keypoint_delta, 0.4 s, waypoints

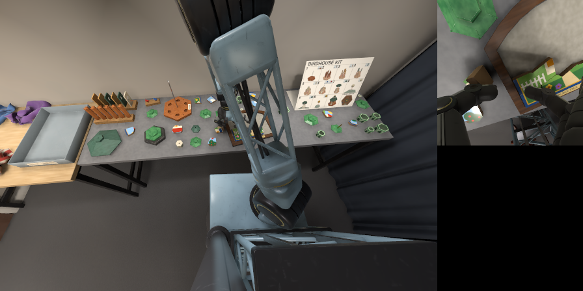R 68 744 515, 13 99 -1, 97 -13 -19, 44, tips 0 -33 154, 30 124 157, 0 35 160, -30 121 160. Base. Head -2 63. Camera 803, 0 89 46, 100 0 0

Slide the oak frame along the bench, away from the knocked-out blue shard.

R554496512511501504489500472t500500504i500500500m500495500r500505495 B500500498 E501500
